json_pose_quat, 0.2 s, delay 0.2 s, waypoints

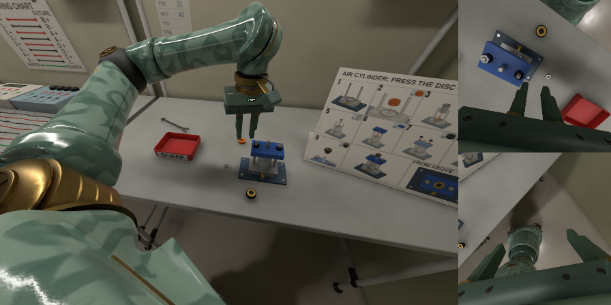R 464 -227 263, 0 0 -100, 0 -100 0, 110. L 459 245 147, -1 1 -100, -75 66 1, 24. Base. Head 42 44. Camera 181 55 397, 54 48 -69, 67 -75 0
{"right": {"position": [0.464, -0.227, 0.263], "rotation": [0.001, 1.000, 0.000, -0.002], "gripper": 0.110}, "left": {"position": [0.459, 0.245, 0.147], "rotation": [0.002, 0.411, -0.912, -0.004], "gripper": 0.024}, "base": [0.000, 0.000, 0.000], "head": [0.729, 0.765]}

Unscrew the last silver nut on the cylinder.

{"right": {"position": [0.464, -0.227, 0.264], "rotation": [0.000, 1.000, 0.000, 0.000]}, "left": {"position": [0.490, 0.195, 0.168], "rotation": [0.003, 0.015, -1.000, 0.000]}, "base": [0.000, 0.000, -0.001]}
